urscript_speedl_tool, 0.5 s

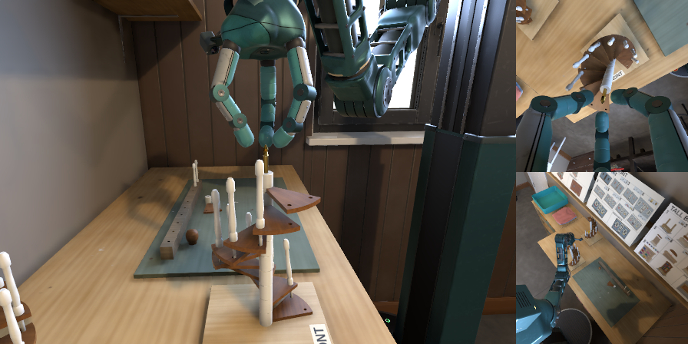R 7 57 347, -1 98 -19, 92 8 38, 26, tips 0 -21 152, 19 11 152, -19 11 152. Base. Camera 337, 0 28 96, 100 1 0

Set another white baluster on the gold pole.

speedl(in_tool([0.145, -0.040, -0.062, 0.28, -0.08, 0.22]), a=5)
rq_move(222)
set_thumb([0.000, 0.003, 0.000])
set_index([-0.005, -0.001, -0.002])
set_middle([0.005, -0.002, -0.003])
set_base([0.000, 0.000, 0.000])
